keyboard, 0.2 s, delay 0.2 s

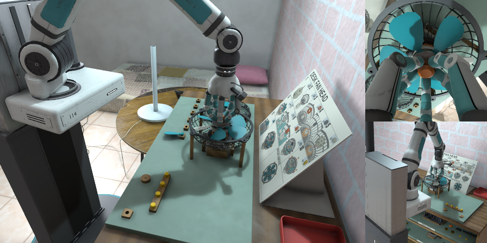R 127 419 720, 0 100 0, -85 0 53, 24, tips 0 -20 146, 19 -6 147, 11 16 146, -12 17 147, -19 -6 146. Base. Camera 567, 0 52 85, 100 0 0

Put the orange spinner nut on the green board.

> r1 w1 x15
